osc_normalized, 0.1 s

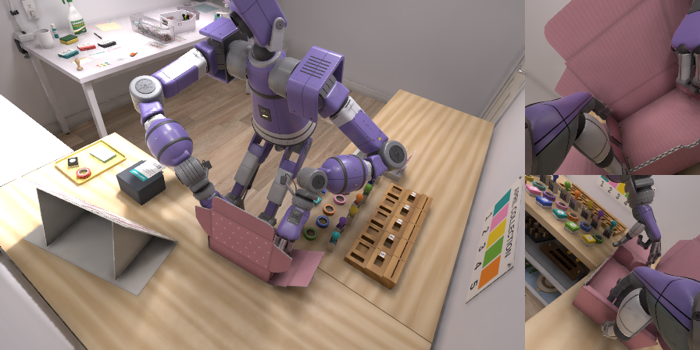R 430 127 46, 0 0 -100, -15 99 0, 30, tips 15 27 124, 24 72 125, 7 72 126, -10 40 66. L 402 321 67, 14 3 -99, -98 -15 -14, 96, tips 15 19 119, 24 -106 124, 6 -106 125, -10 -40 66. Base. Camera 890 503 838, -63 -36 -69, -56 82 9

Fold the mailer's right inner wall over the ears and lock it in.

[-0.002, -0.004, -0.005, -0.042, -0.002, -0.001, 0.51, 0.000, -0.035, -0.006, 0.000, 0.000, 0.000, 0.000, -0.017, -0.007, 0.000, 0.000, 0.000, 0.000, 0.000, 0.000, 0.000, 0.000, 0.000, -0.97, 0.000, 0.000, 0.000, 0.000, 0.000, 0.000, 0.000, 0.000, 0.000, 0.000, 0.000, 0.000, 0.000, 0.000, 0.000]
